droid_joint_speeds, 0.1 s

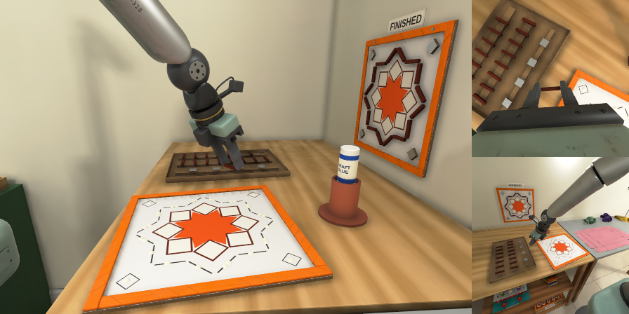R joints -35 28 1 109 5 16 -8, 509 354 838, 35 30 -89, 65 -76 0, 40. Torso joints 402. Base. Camera 492 -230 1024, 5 96 -29, 100 -5 -1

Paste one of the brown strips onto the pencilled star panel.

[1.20, -0.23, 0.97, 0.64, 0.20, -0.28, -1.08, 0.68, 0.000, 0.000, 0.000, 0.00]
